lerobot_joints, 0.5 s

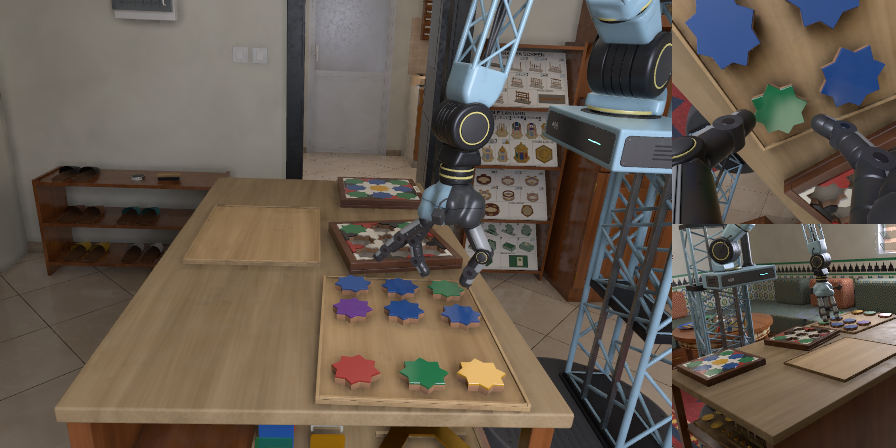R joints -40 42 -6 126 19 13 46, 472 286 55, -1 -1 -100, 87 -49 0, 58, tips 0 -42 176, 30 124 157, 0 39 178, -30 122 159. Torso joints 586. Base. Camera 680 1173 466, 0 -94 -34, -100 -2 4
{"j1.pos": -40.4, "j2.pos": 42.3, "j3.pos": -6.4, "j4.pos": 125.9, "j5.pos": 19.0, "j6.pos": 13.3, "j7.pos": 46.5, "grip.pos": 38, "thumb_x.pos": 0.0, "thumb_y.pos": -41.7, "thumb_z.pos": 175.9, "index_x.pos": 30.3, "index_y.pos": 124.2, "index_z.pos": 157.1, "middle_x.pos": 0.0, "middle_y.pos": 39.2, "middle_z.pos": 178.1, "ring_x.pos": -30.3, "ring_y.pos": 122.2, "ring_z.pos": 159.2, "t1.pos": 586.0, "forward.pos": 0.0, "left.pos": 0.0, "turn_left.pos": 0.0}

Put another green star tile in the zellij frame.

{"j1.pos": -39.7, "j2.pos": 43.9, "j3.pos": -5.3, "j4.pos": 125.9, "j5.pos": 19.5, "j6.pos": 11.3, "j7.pos": 46.2, "grip.pos": 28, "thumb_x.pos": 0.0, "thumb_y.pos": -32.5, "thumb_z.pos": 175.9, "index_x.pos": 30.3, "index_y.pos": 124.5, "index_z.pos": 156.8, "middle_x.pos": 0.0, "middle_y.pos": 31.0, "middle_z.pos": 178.1, "ring_x.pos": -30.3, "ring_y.pos": 124.2, "ring_z.pos": 157.2, "t1.pos": 586.0, "forward.pos": 0.0, "left.pos": 0.0, "turn_left.pos": 0.0}
